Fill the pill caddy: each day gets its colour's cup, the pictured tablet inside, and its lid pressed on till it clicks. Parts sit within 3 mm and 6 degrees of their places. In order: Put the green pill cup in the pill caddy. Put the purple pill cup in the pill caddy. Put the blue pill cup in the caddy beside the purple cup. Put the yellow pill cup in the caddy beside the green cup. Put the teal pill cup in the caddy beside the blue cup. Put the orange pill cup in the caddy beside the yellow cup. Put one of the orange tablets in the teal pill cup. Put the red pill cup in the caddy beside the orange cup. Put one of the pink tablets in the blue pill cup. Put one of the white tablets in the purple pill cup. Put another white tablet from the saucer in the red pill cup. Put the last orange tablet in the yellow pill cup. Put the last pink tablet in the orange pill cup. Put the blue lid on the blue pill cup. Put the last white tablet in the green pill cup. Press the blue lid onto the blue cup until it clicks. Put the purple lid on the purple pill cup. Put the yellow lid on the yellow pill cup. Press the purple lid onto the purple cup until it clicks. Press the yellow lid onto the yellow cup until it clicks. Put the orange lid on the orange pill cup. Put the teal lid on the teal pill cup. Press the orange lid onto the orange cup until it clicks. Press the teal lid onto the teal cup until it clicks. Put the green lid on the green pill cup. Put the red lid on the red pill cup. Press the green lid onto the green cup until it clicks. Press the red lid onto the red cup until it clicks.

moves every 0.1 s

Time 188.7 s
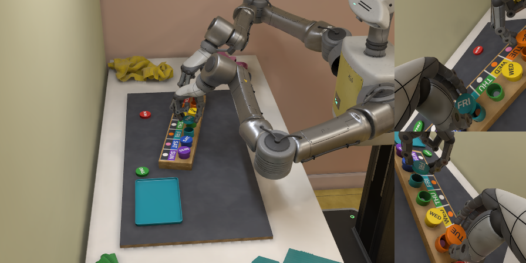C533 R501732666499600499412499452036t514525634i526577636m506576635r489544565e562688760 L496732620498600500593502463035t514477634i526425636m507426635r489455564e555707532

R505518503494500506500t498505499 L504517498502500509500
R504516501496500505500t498505499 L503516499502500507500
R502511500t498505499 L502512499
R501508499499500501500t498505499 L501508499
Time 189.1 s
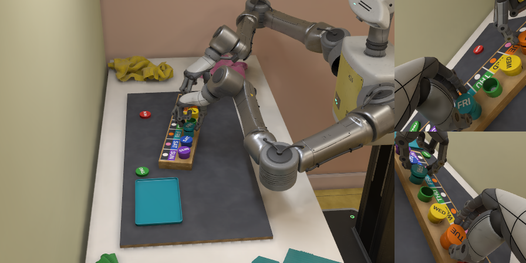C533 R502738666493600493412490453036t514525634i526577636m506576635r489544565e565695763 L497738620489599502592511463035t514477634i526425636m507426635r489455564e558714529

R500504498t498505499 L500504500
R500502498t498505499 L499502500
R499501498501500499500t498505499 L499501500
R500502499502500498500t498505499 L500502500500500498500
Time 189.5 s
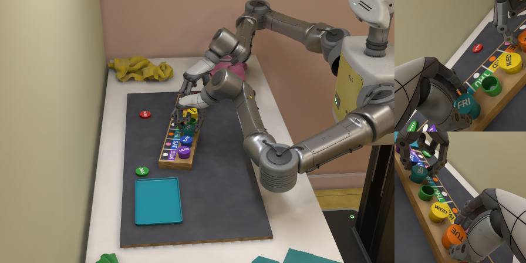C533 R502740666493600493412490453036t514525634i526577636m506576635r489544565e565696763 L496740620489599503592511463035t514477634i526425636m507426635r489455564e558715529

R500501499503500497500t498505499 L500502500499500496500
R501501499504500496500t498505500 L501501499498500495500
R501500499504500497500t498505500 L501500499498500495500
Rt498505499
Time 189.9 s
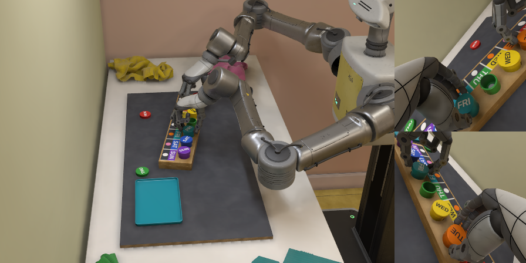C533 R502741666498600498412497453036t514525634i526577636m506576635r489544565e563694761 L496741620496600500593504463035t514477634i526425636m507426635r489455564e557714531

Rt498505499
R501499500500500500500t498505499
Rt498505499
Rt499502500i500499500m500498500 Lt500497499i500502499
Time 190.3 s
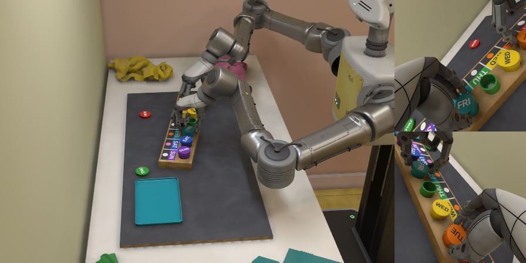C533 R502741666498600498412497453036t514525634i526577636m506576635r489544565e562694761 L496741620497600500593503463035t514477634i526425636m507426635r489455564e557713531

R502500500t500500499i500499500m500499500 Lt500499500i500501500m500501500
Rt500499500i500501500m500501500 L502500499t500501500i500499500m500499500
hold
Rt500499500i500502500m500502500 Lt500501500i500498500m500498500
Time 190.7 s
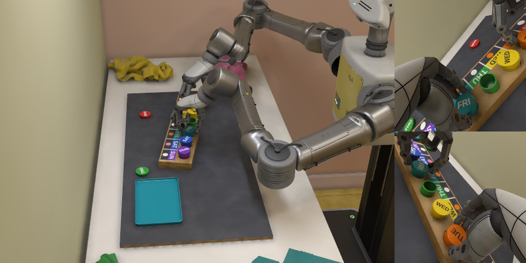C533 R502741666498600498412497453038t514523634i526578636m507577635r489544565e563694761 L496741620497600500593503463038t514478634i526424636m507425636r489455564e557714531

Rt500499500i500502500 Lt500501500m500498500
R500495499501500499500t499495500i500505500m500505500 L500495500500500499500t499504500i500495500m500495500
R500488499501500498500i500505500r500499503 L500488500500500497500t499505500i500493500m500493500r500501503
R508486503501500498500i500503500r500499505 L508486497500500497500t500503500r500501505
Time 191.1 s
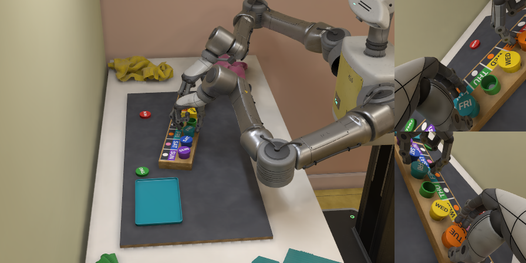C533 R502739666499600499412499453046t513519634i526582636m507582636r489544566e562693760 L496739620499600500593501463046t513482634i526419636m507420636r489455565e556712531

R522491510501500499500t500499500e512489511 L524492492t500500499i499498500r500501505
R524499511r500500503e514493513 L528499490t500499500r500500504
R515506506 L517506494r500500502
R504511501r500500501 L504511498
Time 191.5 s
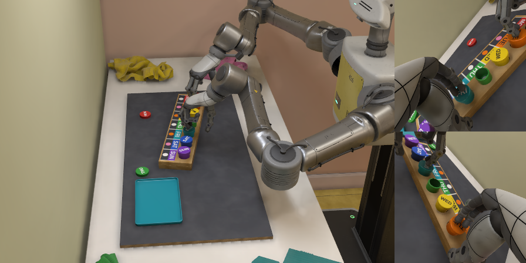C533 R509738670500600500412500453048t513518634i526583636m507583635r489543571e567690764 L504738617499600500593501463049t513482634i525417636m507417636r489456571e559712527

R499514499 L499514500
R500516500 L500516499i500499500
R500518500i500501500m500502501 L500518499
R500519501m501503501 L500519499
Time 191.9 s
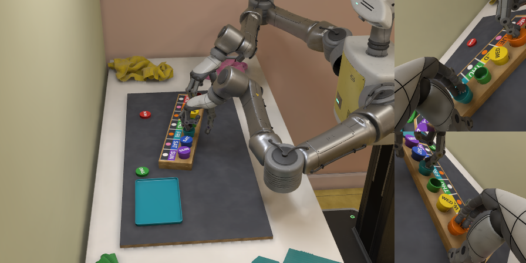C533 R509739669497600498412497453047t513518634i525582635m506581634r489543571e567692765 L504739617496600501593504463048t513482634i525418635m507418634r489456571e560714526

R500518501 Li501499500
R501513501i500502501m501504502 L500514499
R501507502m501505502 L501507498i501498501m501498502
R502501502i500502502m501505503 L502501498e498491501
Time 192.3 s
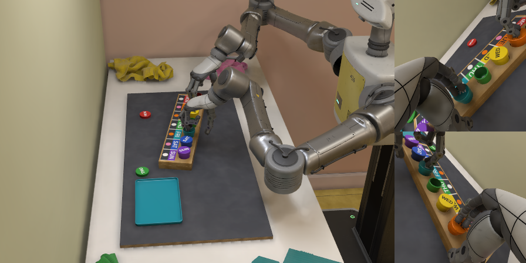C533 R509739669497600498412497453047t513518634i526583635m507582634r489543571e567692765 L504739617497600502593504463048t513482634i526418635m507418634r489456571e560714526

R503494502 L503495498m500497502
R498491501i499501501 L499491495
R489489499 L492489489
R479491496i500499499m500498499 L483490481i500501500m500501500
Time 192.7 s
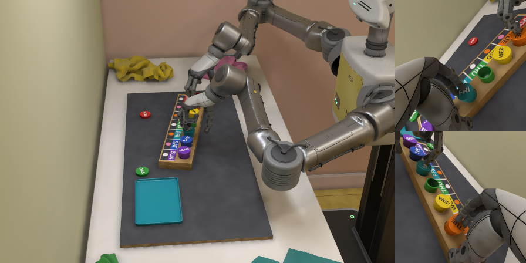C533 R507737670500600500412500453050t513518634i525584636m507586637r489543571e567690764 L503737615500600500593500463050t513482634i526416636m507415636r489456571e560710525

R468495494 L474495474500499500500m500502499
R460498493500499500500m499498499 L467498469
R458500493 L465500467
R459500494 L466499467
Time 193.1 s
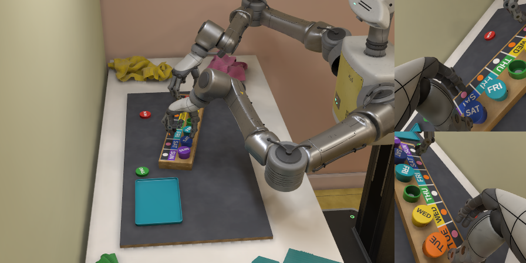C533 R492736668501600500412501452049t513518634i526583635m507584636r489543571e559691757 L489736603500600500593500463049t513482634i526417636m507417635r489456571e562709522

R459499494e481503477 L467499468
R459499493e481501475 L467499468500499501500
R458501493500499502500 L467500468
R458505493 L467504467
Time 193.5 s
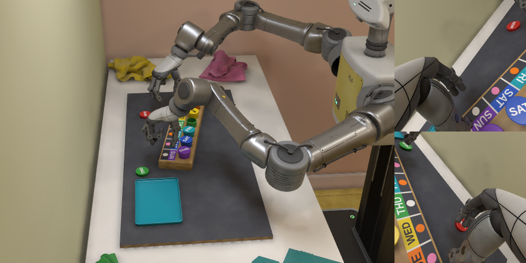C533 R474736665501600500413501451049t513518634i526583635m506584636r489543571e552691747 L475736590500600500593500464049t513482634i526417636m507417635r489456571e562708522

R458510494 L467510468500499501500
R463512495 L471513472e494502508
R471510496 L477511478e494500508
R483505497 L486507486
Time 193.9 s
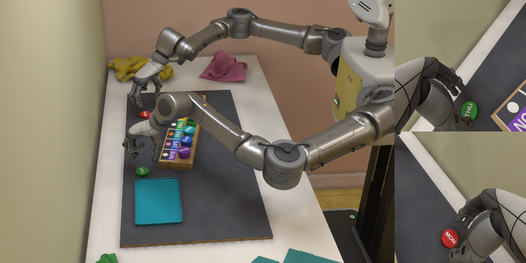C533 R458741663501600500413501451049t513518634i526583635m506584636r489543571e545695736 L462741578500600501594500465049t513482634i526417636m507417635r489456571e560708524

R494501499
hold
hold
hold
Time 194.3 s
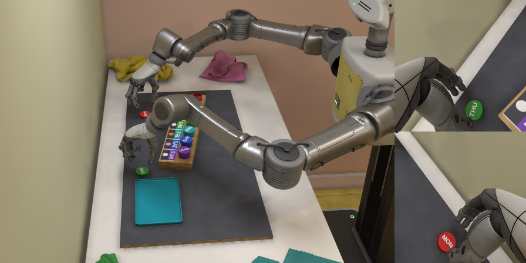C533 R456741662500600500413500451049t513518634i526583635m506584636r489543571e544696735 L460741577500600500594501465049t513482634i526417636m507417635r489456571e560708524

hold
hold
R501499500 L501499501
hold
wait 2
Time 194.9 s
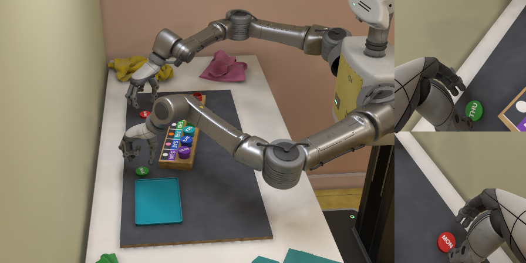C533 R456741662500600500413500451049t513518634i526583635m506584636r489543571e544696735 L460741577500600500594500465049t513482634i526417636m507417635r489456571e560708524

R501512500 L502512501
R501523500 L502523501
R501525500 L501526500
R501519500 L500518500
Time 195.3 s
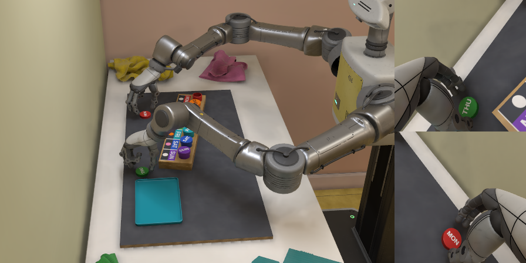C533 R456749662500600500413500451049t513518634i526583635m506584636r489543571e544700735 L460749577500600500594500465049t513482634i526417636m507417635r489456571e561712524

R502511500 L502511500
R502506500 L502505500
hold
R501501500 L501501500
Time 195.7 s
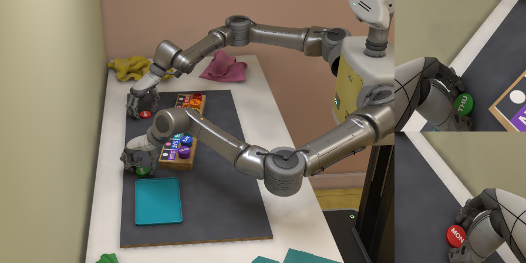C533 R456752662500600500413500451049t513518634i526583635m506584635r489543571e544702735 L461752577500600500594501465048t513481634i526417636m507417635r489456571e561714524

hold
Rm501499500
Rt500502500i500498500m501498500 Lt500499500i499502500m500502500
Rt501505500i500495500m500495500 L501502500t501495500i499506500m500505500
R501502500t501508500i500492500m500491500 Lt501492500i500509500m500508500
Ri500497500m500492500 Lt502489500i500506500m500505500
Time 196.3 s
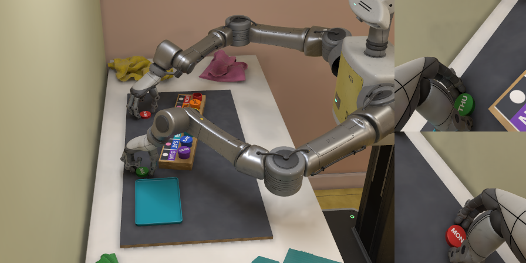C533 R456752662500600500413500451042t514520634i526578635m507579635r489543571e544702735 L461752577500600500594500465043t513481634i526421636m507422635r489456571e561714524

Ri500499500m500498499r500500499 Lt501494500i500506500m500505500
Rt501508499i500498500m500500499r500500497 Lt501493500i500504500m500504500
L499503501500500500500t501497499i500501500m500501500
R500503500500500500500m500499500r500500497 Lt501492498i500502499m500501499r500500499
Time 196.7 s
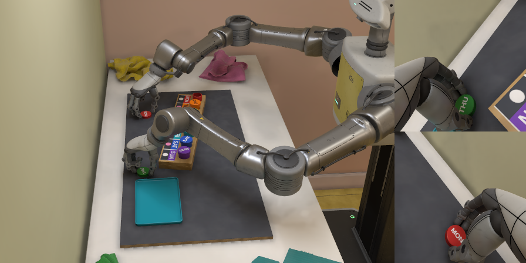C533 R456752663500600500413500451038t514522634i526576635m507576635r489543568e544702735 L461752577500600500594500465037t514480635i526426636m507426635r489456571e561714524

R500502500r500501497 L500502500r500500497
R500497500i500498500 L501497500t501491499
R501490500m500498500r500501498 L501490500t501492499m500502500r500500497
R507479502t500505499i499497499e502486505 L501478500i499503500r500500497
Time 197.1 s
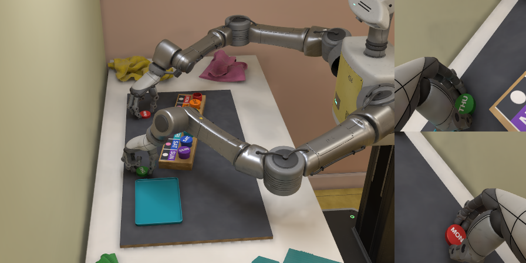C533 R456751663500600500413500451036t514524634i526576636m507576635r489545565e544701735 L460751577500600500594500465035t514477634i526425635m507425635r489456568e561713524

R516470506e505481510 L503470502
R525473510t500504499e509486517 L508474510
R530482512t500504499 L514484520
R532489513t500505500 L521487532t500494499i500504499m500503499r500499499
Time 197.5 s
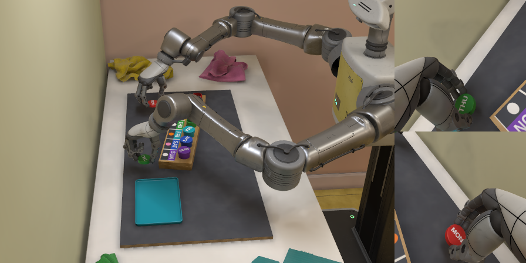C533 R465741666499600500413500451036t514523634i525576635m507576635r489545565e549695743 L463741581500600500594500465035t514477634i526425636m507425636r489456566e560709524

R533490513t500505500 L527485542
R534489513t500505499 L530483547e493493510
R534489513500501499500t500505499 L531483547
R533489512t500505499i500497500 L531483547500501500500
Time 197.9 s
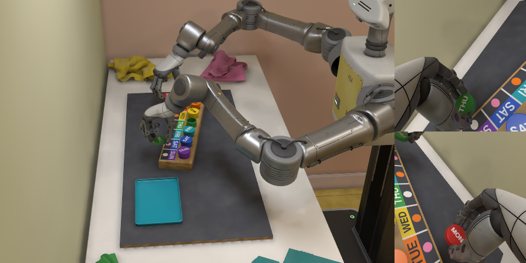C533 R478737671499600500413499451036t514524634i525576635m507576635r489545565e556692754 L475735599499600500594501465035t514477634i526425636m507426635r489455565e558707527

R533490512t500505499 L531486547
R533489513 L530490546500501499500
R533489513t500505499m500498499 L530496546
R533491512t500505499 L530499546
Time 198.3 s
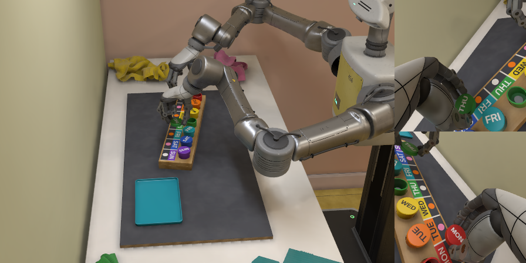C533 R492733676500600500412500452036t514524634i526576636m507576635r489545565e565688763 L488731619500600500593500464035t514477634i526426636m507426635r489455565e554706535

R532494511500501499500t499505499 L529499544
R527497509t499505499e516491512 L524499536500501500500
R519498507t499505499e512494509 L518500526
R510499503t499504500e506498505 L510500513501501499500
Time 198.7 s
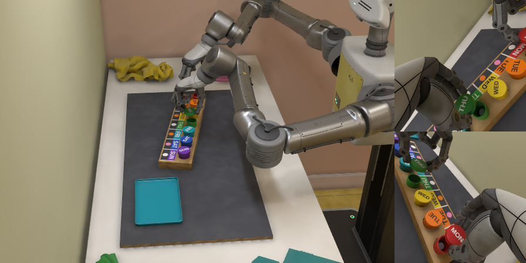C533 R503731681500600500412500453036t514524634i526576636m507576635r489545565e573685769 L498731635499600499593500463035t514477634i526426636m507426635r489455565e550706544

Rt499504500 L504500503
Rt499505500
Rt499505499i500498499
Rt499505499
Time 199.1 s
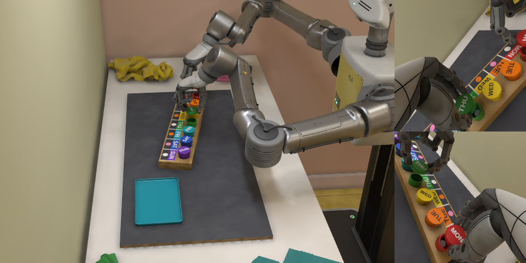C533 R503731681501600500412500453036t514523635i526575635m507575635r489545565e573685769 L498731636500600500593500463035t514477634i526426636m507426635r489455565e550706545

Rt499505499
Rt499505499 L501498499
Rt499505499 L501498498
Rt499505499
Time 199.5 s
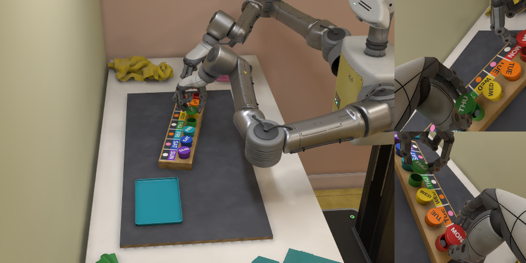C533 R503731681501600500412500453036t514524634i526576635m507576635r489545565e573685769 L498731636500600500593500463035t514477634i526426636m507426635r489455565e550706544

Rt499504499
Rt499504499
Rt499505499
R502503500500500502500t499505500 L502504500499500503500
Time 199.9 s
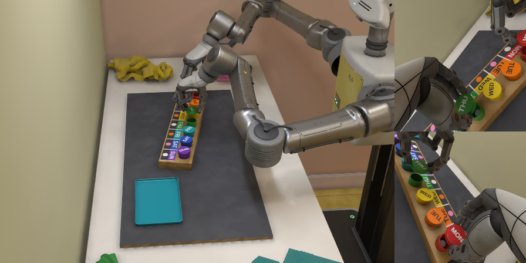C533 R503731681500600500412500453036t514523634i526576635m507576635r489545565e573685769 L498731635500600500593500463035t514477634i526426636m507426635r489455565e550706544

R504512500500500506500t499505500 L503512501497500508500
R504518500500500507500t499505499 L503517502496500509500
R503516500499500505500t499505499 L503516501497500506500e501509500
R502511499t499505499 L501512499498500503500e501505499
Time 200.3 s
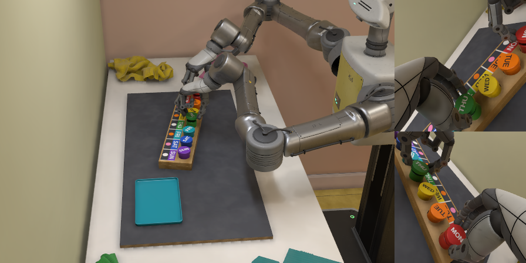C533 R504738681492600499412493453036t514524634i526576635m507576635r489545565e575689771 L499737636490599495592508463035t514477634i526426636m507426635r489455565e550710544

R501507499t499504499 L500508498
R500504498t499504499 L500504498
R499502498t499505499 L500502498
R499501499t499505499 L500501498501500499500
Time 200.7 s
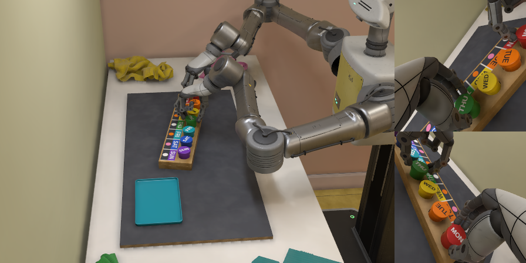C533 R503740681492600499412493453036t514523634i526576635m507576635r489545565e575691771 L498740636490599495592508463035t514477634i526426636m507426635r489455565e551711544

R500502499501500498500t499505500 L500501498502500498500
R500502499502500496500t499505500 L500501499503500497500
R500501498502500495500t499505499 L500501499504500496500
R501499499502500496500t499505499 L500501499503500496500
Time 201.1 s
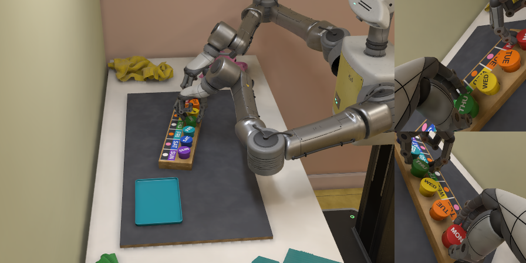C533 R503741681498600501412499453036t514524634i526576635m507576635r489545565e573690770 L498741636495600499593505463035t514477634i526426636m507426635r489455565e551712543

Rt499505499
Rt499504499
Rt499504499
R501499499t499505499
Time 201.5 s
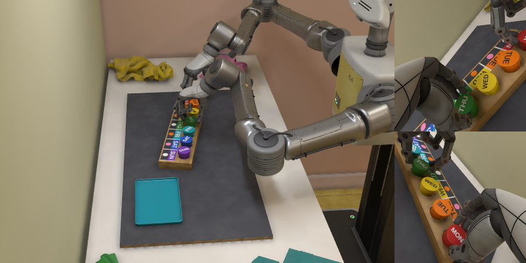C533 R503741681499600502412500452036t514523634i526576635m507576635r489545565e573690769 L498741636496600500593504463035t514477634i526426636m507426635r489455565e551712543

Rt499505499
Rt499505499
Rt499503500i500499500m500499500 Lt500497499i499502499m500502499
R501500499t500501500i500499500m500499500 Lt500499500i500501500m500501500
Rt500499500i500501500m500501500 L501500500t500501500i500499500m500499500
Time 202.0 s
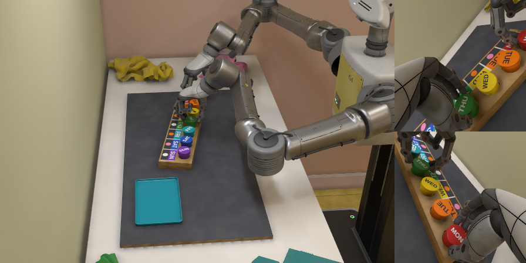C533 R503741681499600502412500452037t514523634i526576635m507576635r489545565e573690769 L498741636496600500593504463037t514478634i526425636m507426635r489455565e551712543

hold
Rt500499500i500502500m500502500 Li500498500m500498500
Rt500499500 Lt500501500m500498500
R501495499500500499500t499496500i500505500m500504500 L501495499500500499500t499504500i500495500m500495500
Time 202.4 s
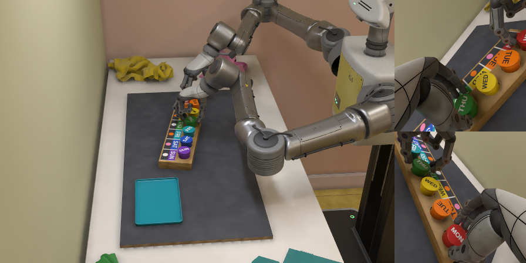C533 R503741681499600502412500452040t514522634i526578635m507578635r489545565e573690769 L498741636496600500593504463040t514479634i526423636m507423635r489455565e551712543

R501488500499500499500m500505500r500499503 L501488498500500497500t499505500i500493500m500493500r500501503
R507485503i500504500r500499505 L508486496500500496500t500503500r500501505
R521491510499500500500r500499505 L522492491t500499500r500501505
R525499512 L527499489t500499500r500500503
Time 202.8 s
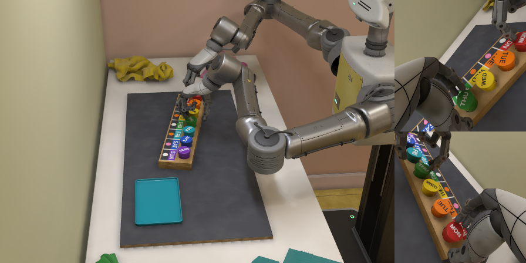C533 R508737684500600500412500453048t513518634i526583635m507582635r489543570e576687771 L503737634500600500593500463049t513482634i526417636m507417635r489456570e551710542

R517506507r500500502 L518505492t500499500r500500502
R505510502 L506510497
R500514499 L500514499
R500515500m500501501 L500516499
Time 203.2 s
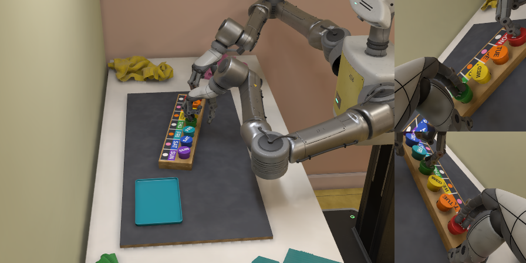C533 R511739684498600499412498452046t513518634i526581635m507581634r489544571e580688774 L506739632498600501593502463048t513482634i526418635m507418635r489456571e553712539

R500517500i499502501m500503502 L500518499
R500518500m500503502 L499518499i499499500
Ri500503502m500504502
R500514501 L499514499i500499501m500498502
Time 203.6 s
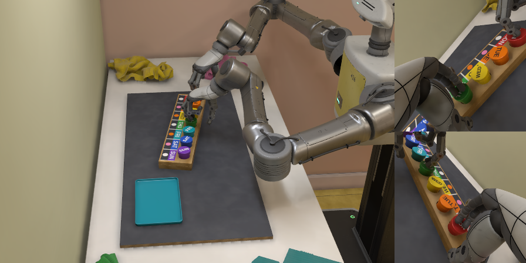C533 R511740684496600498412495452046t513518634i525580635m506580634r489544571e580689774 L506740633496600502593504463047t513482634i526418634m507418634r489456571e553714539

R501508502i500505502m501505503 L500507499
R501502502m501505503 L500501499
R502496501i500505501m501505502 L501495500
R502490499 L502491495i500498501m500497502
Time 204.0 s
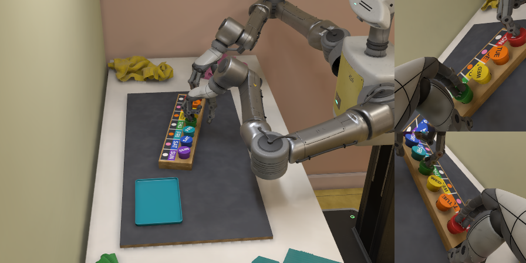C533 R511739685499600499412499452050t513518634i525585636m507584636r489544571e580688774 L506738632499600500593501463049t513482634i526417636m507417636r489456571e553712539

R503486495i500502500e496489496 L504488484e505490487
R505481491501499499500i500498499m500499499 L506486470i500501500m500500499e511488474
R506476486i500497499m500497499 L507485456m500502499
R505472484500498500500 L506484447
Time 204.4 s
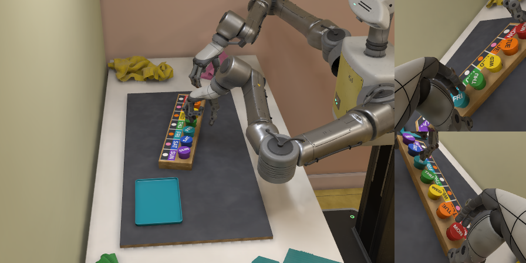C533 R512730681500600500413500451049t513518634i525583635m507584636r489544571e579684772 L508733618499600500593500463049t513482634i526417636m507417636r489456571e557708529

R504472484500498500500 L506483444
R504475486 L507483445500499499500
R503480489500499500500 L507483445
R502487492 L506484445
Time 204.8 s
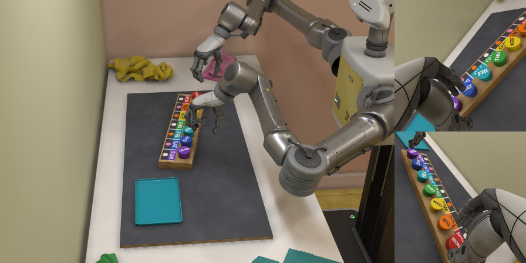C533 R513721676500600500414500450049t513518634i525583635m507583636r489544571e575680769 L510726595500600500593500464048t513482634i526417636m507417636r489456571e570704511

R502494496 L506483445500500500500
L506485450
L505488461
L503492475
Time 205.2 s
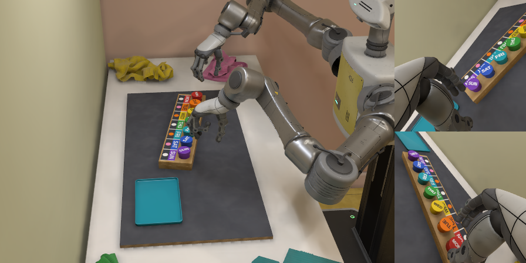C533 R514720675500600500414500450049t513518634i525583635m507583636r489544571e575679769 L512721576500600500593500463048t513482634i526417636m507417636r489456571e584699499

L502496489
L501499497
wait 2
R501499500
hold
L501500501
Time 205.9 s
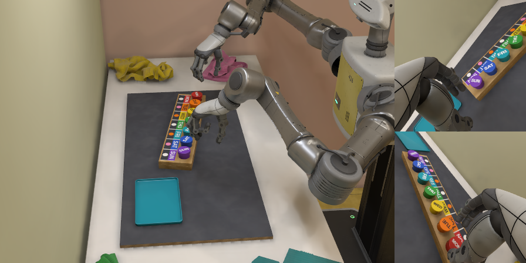C533 R513720675500600500414500450049t513518634i525583635m507583636r489544571e575679769 L512720575500600500593500464048t513482634i526417636m507417636r489456571e586698497

hold
hold
hold
hold
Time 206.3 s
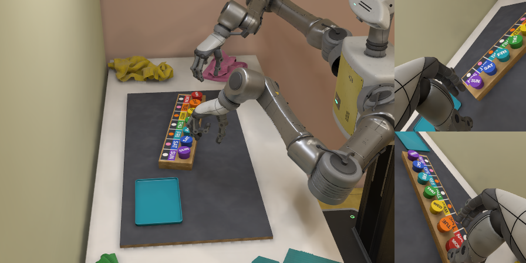C533 R513720675500600500414500450049t513518634i525583635m507583636r489544571e575679769 L512720575500600500593500464048t513482634i526417636m507417636r489456571e586698497

hold
hold
hold
hold
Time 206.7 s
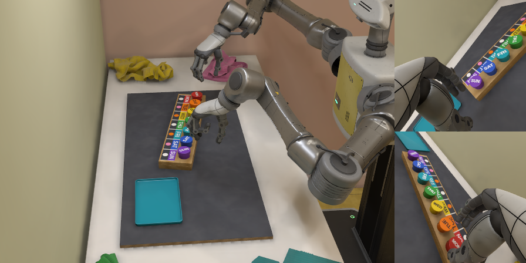C533 R513720675500600500414500450049t513518634i525583635m507583636r489544571e575679769 L512720575500600500593500464048t513482634i526417636m507417636r489456571e586698497

done
